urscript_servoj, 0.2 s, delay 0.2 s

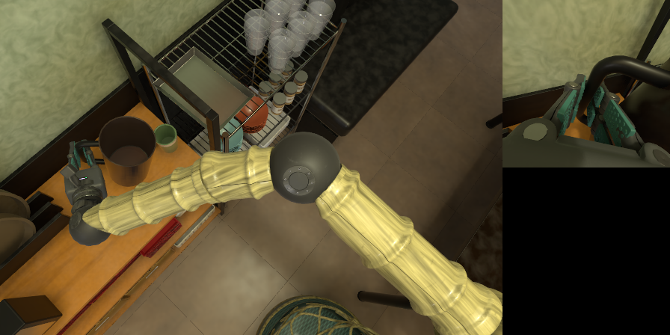R joints 105 1 48 72 46 70 130, 1037 31 83, 84 -38 -38, -48 -86 -19, 15. Torso joints 730. Camera 555 0 938, 16 -26 -95, -74 -67 6
servoj([1.8332, 0.0213, 0.8351, 1.2509, 0.8069, 1.2251, 2.2609])
rq_move(221)
set_torso([0.730])

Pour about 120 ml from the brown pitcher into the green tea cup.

servoj([1.8595, 0.1263, 0.8306, 1.3835, 0.5484, 1.0496, 2.4477])
rq_move(254)
